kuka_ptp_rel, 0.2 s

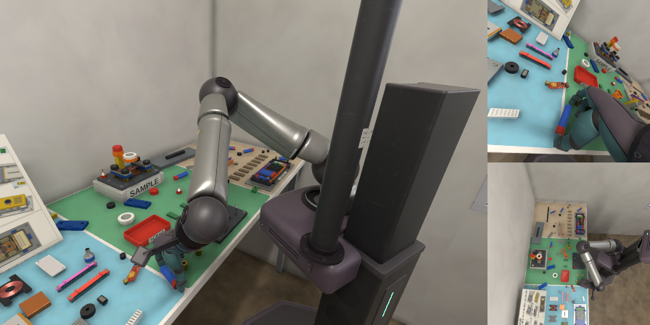R joints -44 66 72 114 -97 94 143, 122 420 20, 0 0 -100, 98 22 0, 51, tips 15 2 125, 15 92 125, 6 44 74, -10 40 66, -21 39 60. Torso joints 618. Base. Camera -301 518 487, 77 -50 -41, -52 -85 6

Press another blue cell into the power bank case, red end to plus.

GRIP(47.6)
SET_thumb({thumb_x 0.0, thumb_y 5.1, thumb_z 0.0})
SET_index({index_x 0.0, index_y -6.0, index_z 0.0})
